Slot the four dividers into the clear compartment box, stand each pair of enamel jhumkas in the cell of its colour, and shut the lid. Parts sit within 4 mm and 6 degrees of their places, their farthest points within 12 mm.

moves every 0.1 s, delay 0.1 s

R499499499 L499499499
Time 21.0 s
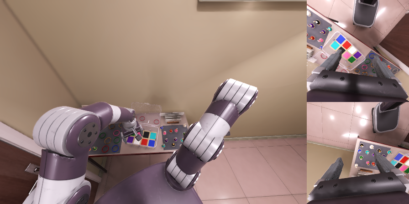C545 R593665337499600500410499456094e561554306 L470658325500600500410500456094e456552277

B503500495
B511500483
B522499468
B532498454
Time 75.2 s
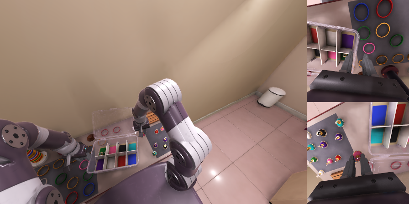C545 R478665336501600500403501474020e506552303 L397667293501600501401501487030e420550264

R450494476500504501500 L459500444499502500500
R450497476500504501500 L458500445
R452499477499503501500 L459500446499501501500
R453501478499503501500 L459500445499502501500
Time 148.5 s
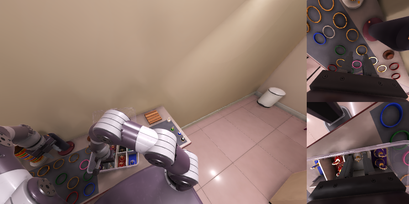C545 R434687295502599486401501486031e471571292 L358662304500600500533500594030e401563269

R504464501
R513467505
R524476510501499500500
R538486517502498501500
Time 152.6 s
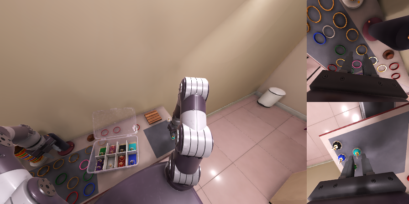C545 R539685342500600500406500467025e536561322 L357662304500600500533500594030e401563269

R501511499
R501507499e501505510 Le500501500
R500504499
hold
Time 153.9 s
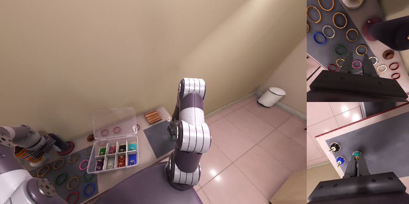C545 R539685342500600500406500467011e535558320 L357662304500600500533500594030e400564269

R479461495500514500500
R466467493500522501500
R457477491500528501500
R453486491499531501500
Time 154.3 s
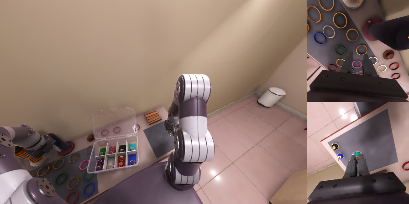C545 R528669341501600501400501492011e527549308 L357662304500600500533500594030e401564269

R450493490499532502500
R449497491500533502500
R449498491500534501500
R449499490500534502500
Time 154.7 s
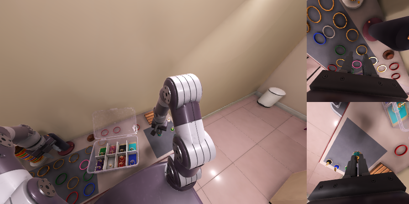C545 R506667337502600500409502540011e516548304 L357662304500600500533500594030e401564269

R449500490500533502500
R451500490500532502500
R452499490500532501500
R455499491500530501500
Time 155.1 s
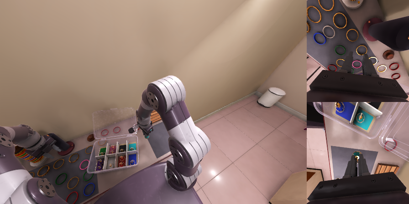C545 R484667334502600500439501579011e506550303 L357663304500600500533500594030e401564269

R460500492500526502500
R466500493500523502500
R473499495500519501500
R480499496500514501500
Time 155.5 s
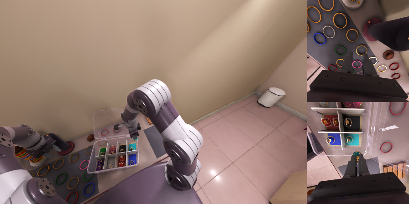C545 R468667331502600500473501596011e498553303 L357663304500600500533500594030e401564269

R487500497500509501500
R493500498500505500500
hold
R500499499
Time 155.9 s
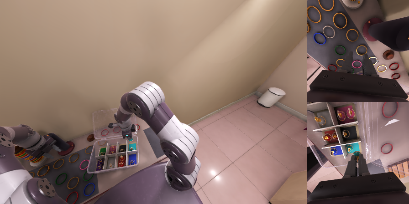C545 R462667330502600500485501599011e495554302 L357663304500600500533500594030e401564269

hold
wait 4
R502500500
hold
R502499500
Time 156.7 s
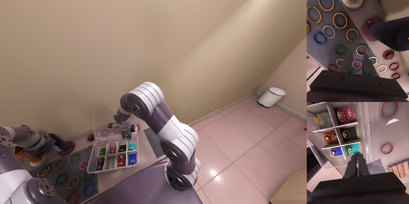C545 R462667330502600500485501599011e495554302 L357663304500600500533500594030e401564269

hold
hold
R502506499500501501500
R502515499
R502524499500500501500
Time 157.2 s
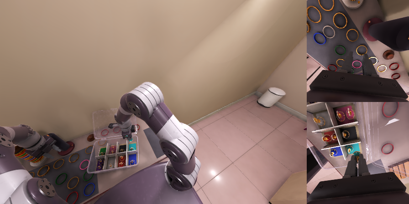C545 R462670330501600500486501599011e494556304 L357662304500600500533500594030e401564269

R502530500
R502530500
R501527499
R501522499
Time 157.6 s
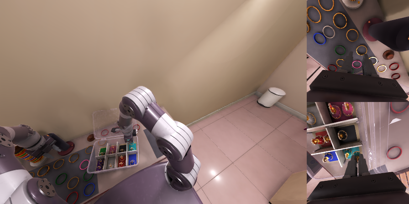C545 R463684330501600499486501599011e488564309 L357663304500600500533500594030e401564269

R501515500
R502510499
R501505499
R501502500
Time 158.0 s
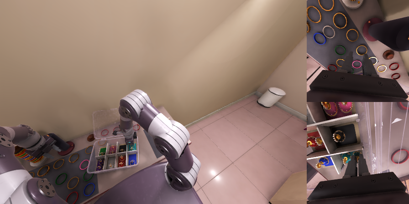C545 R463689330500600500486500599011e486567310 L357663304500600500533500594030e401564269

R501501500500500501510
R501500500500500501505
hold
hold
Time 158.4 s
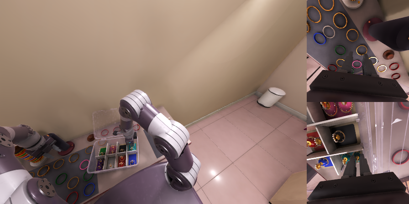C545 R463689330500600499486501599016e486568311 L357663304500600500533500594030e401564269

R501498499
R502492499
R502483499
R503471500500499500500
R506463501500497500500
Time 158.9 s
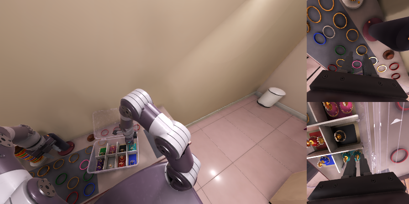C545 R463684329500600500485500599016e490562308 L357663304500600500533500594030e401564269

R517470503500491499500
R528481507500485499500
R540491511500478500500
R549497514500472500500
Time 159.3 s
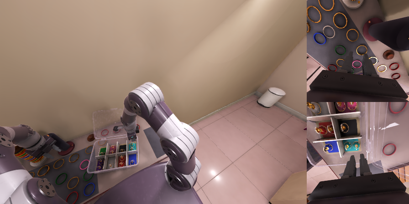C545 R471673332499600500469500595016e500555306 L357663304500600500533500594030e401564269

R554499518501469499500
R553500522501469499500
R552500526501470499500
R551500530501470499514
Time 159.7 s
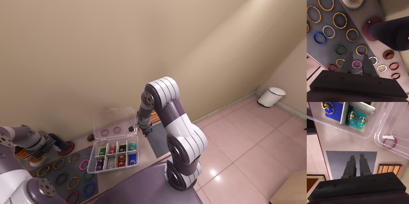C545 R493672341499600500430499571016e512553311 L357662304500600500533500594030e401564269

R548500535500471499500
R545500538501472498500
R544500541501473498500
R541499544501474499500
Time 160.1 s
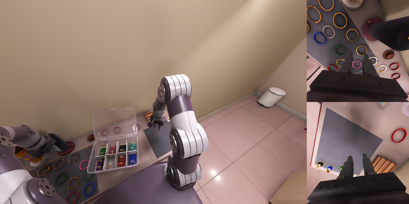C545 R513672356499600500406499534030e523556320 L357662304500600500533500594030e401564269

R538499545501475499500
R536500544501477499500
R531501538501480499500
R527503533501483499500
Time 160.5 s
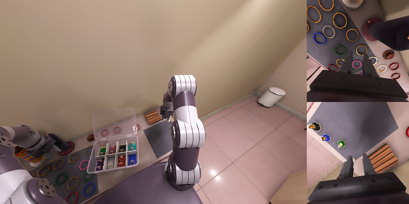C545 R529672375498600499400498499030e531563330 L357662304500600500533500594030e401564269

R519510523501488499500
R511517513501493499500
R506515507
R503510502
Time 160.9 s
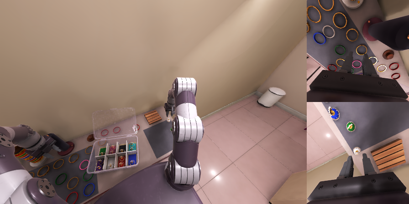C545 R536678384499600500401499483030e533570336 L357662303500600500533500594030e401564268

R501505500501499500500
hold
hold
hold
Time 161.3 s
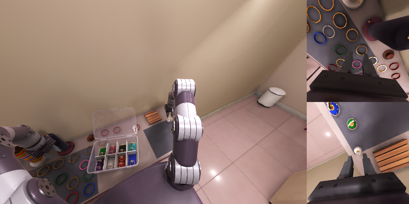C545 R536680384499600500402499482030e534571336 L357662304500600500533500594030e401564269

hold
hold
hold
R499499498
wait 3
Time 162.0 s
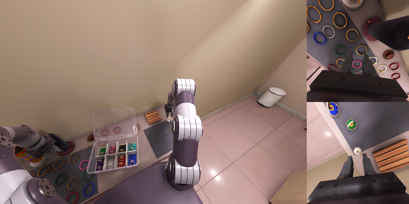C545 R536680384499600500402499482030e534570336 L357662304500600500533500594030e401564269

R500504499500501500500
R500509499500501499500
R500514500500501499500
R500516500
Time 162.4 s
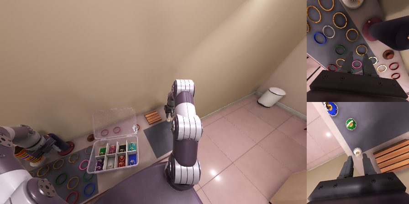C545 R536684384500600500401500483030e533573338 L357662304500600500533500594030e401564269

R500514499500501500500
R500511499
R500507499
R500503499
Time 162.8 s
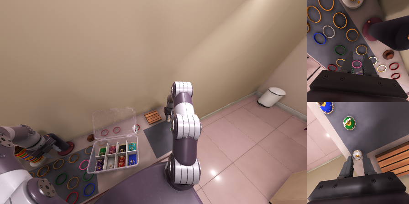C545 R536689384500600500401500484030e533577340 L357662303500600500533500594030e401564268

R500501500
R500500499500500500470
hold
R501499499
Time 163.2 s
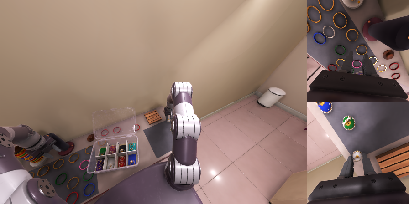C545 R536690384500600500401500484020e533577340 L357662303500600500533500594030e401564269

hold
R500498500
R500492499
R500484498
R497471495
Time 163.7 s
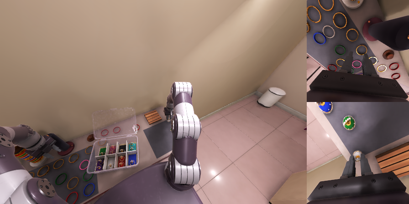C545 R536688384500600500401500484020e533575339 L357662303500600500533500594030e401564268

R492460489
R481460476
R470466463
R463476455
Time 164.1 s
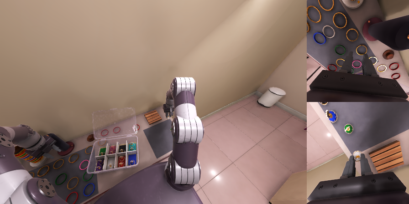C545 R529672377500600501401500484020e528561327 L357662303500600500533500594030e400564268

R459486450
R458494449
R457498448
R455499448
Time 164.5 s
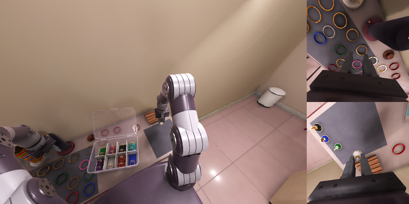C545 R511667356501600501401501484020e519552313 L357662304500600500533500594030e401564269

R454499450
R452500452
R449500454
R447500458
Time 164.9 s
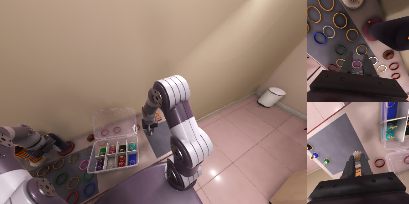C545 R491667336502600501401502484020e509550302 L357662304500600500533500594030e401564269

R446500460498501501500
R444499463
R442499466
R442500469
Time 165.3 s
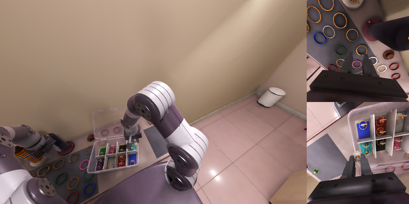C545 R466666320502600500401502485020e497552296 L357663304500600500533500594030e401564269

R446499473
R451499477
R458499481
R467500485
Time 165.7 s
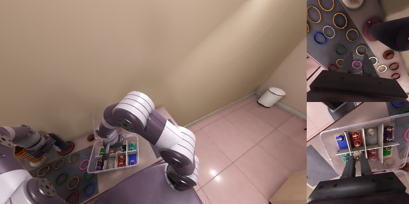C545 R443667309502600500401502485020e485557292 L357663304500600500533500594030e401564269

R474500488
R484500491
R491499495
R496499498
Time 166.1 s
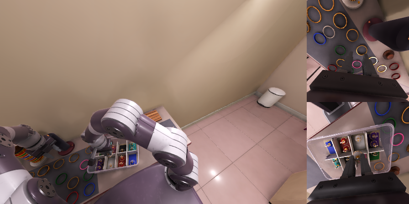C545 R433667305502600500401501485020e481560290 L357663304500600500533500594030e401564269

hold
hold
R501499499
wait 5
R502499500
R503499500
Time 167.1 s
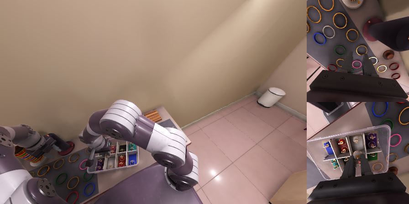C545 R432667304501600499401501485020e480560290 L357663304500600500533500594030e401564269

hold
hold
R501499500
R501500500
R501506500
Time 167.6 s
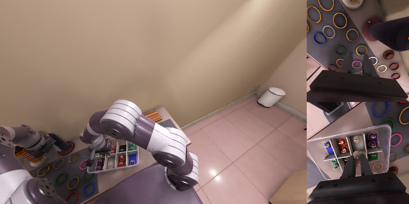C545 R433667305501600499401501485020e480560290 L357663304500600500533500594030e401564269

R502514499
R502524499500500501500
R501531499
R501531499
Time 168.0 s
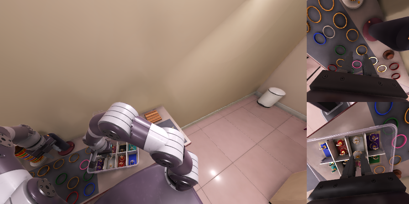C545 R433677304501600499401501485020e476566291 L357663304500600500533500594030e401564269

R501526499
R502522499
R501516500
R501510500
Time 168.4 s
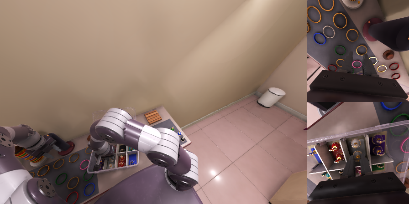C545 R433687304501600499401501485020e471572292 L357663304500600500533500594030e401564269

R501505500
R502502499
R502500499501500501511
hold
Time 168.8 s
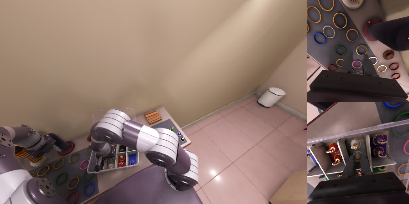C545 R433689304500600500401500485031e471573292 L357663304500600500533500594030e401564269

R501500500500500500500
hold
R501498500
R501492499
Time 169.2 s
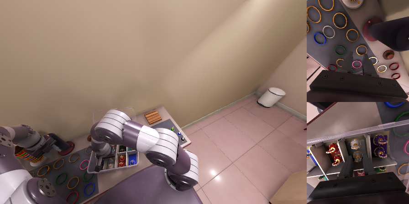C545 R433689304500600500401500485031e471573293 L357663304500600500533500594030e401564269

R502483499
R503471500
R506463502
R517469508500498500500
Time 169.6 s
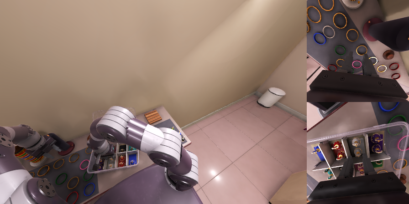C545 R434678305500600500401500485031e477566291 L357663304500600500533500594030e401564269

R529479515500496500500
R543490523500494499500
R553497528500493499500
R559500531500492500500
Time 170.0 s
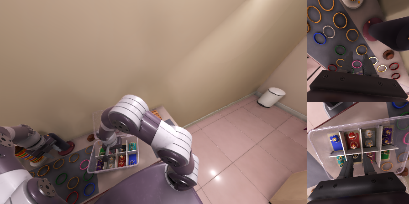C545 R451672314499600500403499477031e488558296 L357663304500600500533500594030e401564269

R560500531500492500500
R561500531501492499500
R560500531501492499500
R560500532501491499500
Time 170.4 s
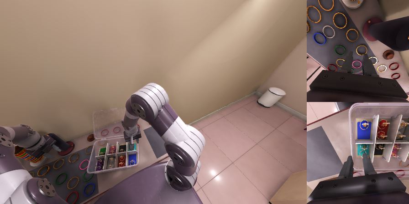C545 R476672327498600499406498465031e502554303 L357663304500600500533500594030e401564269

R561500532501491498500
R560500531501492498500
R561499531501492499500
R561499531501492499500
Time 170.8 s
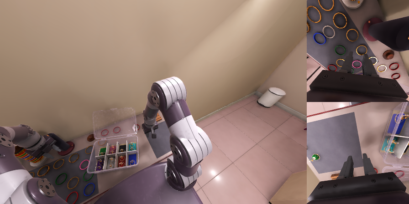C545 R502672341498600499412498453031e516553310 L357663304500600500533500594030e401564269

R561500531501492498500
R559500531501492498500
R556500529501492498500
R549501525501493498500
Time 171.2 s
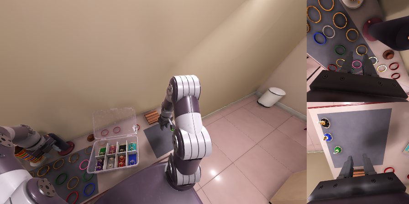C545 R527672354498600499418498443031e529555317 L357662304500600500533500594030e401564269

R541504521501495499500
R529511514501497499500
R518517508500498499500
R509515504500498499500
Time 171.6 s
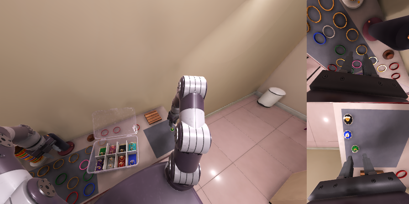C545 R540677361498600499421498438031e536560324 L357662304500600500533500594030e400564269

R503509501
R501504500
hold
hold
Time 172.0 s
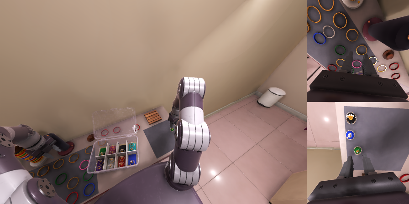C545 R541680361499600500422499438031e536562325 L357662304500600500533500594030e401564269

hold
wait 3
R499499499
hold
hold
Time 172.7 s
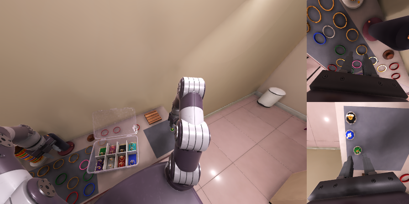C545 R540680361499600500422499438031e536562325 L357662304500600500533500594030e401564269

hold
R501504498
R501510498500500499500
R501514499
R500516499
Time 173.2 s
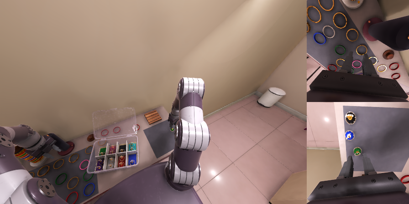C545 R540683361500600500422499438031e536565328 L357662304500600500533500594030e401564269

R500515499
R500511499
R501507499
R501503499
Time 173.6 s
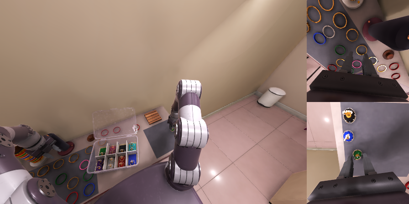C545 R540689361500600499422499438031e537568330 L357662304500600500533500594030e401564269

R500501499
R500500499501500500470
R500500499
hold
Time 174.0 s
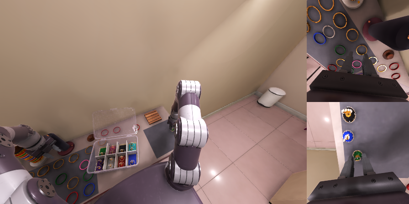C545 R540690361500600500422500438020e537569331 L357662304500600500533500594030e401564269

hold
R500499499
R500492499
R500483499
R496470496500501500500
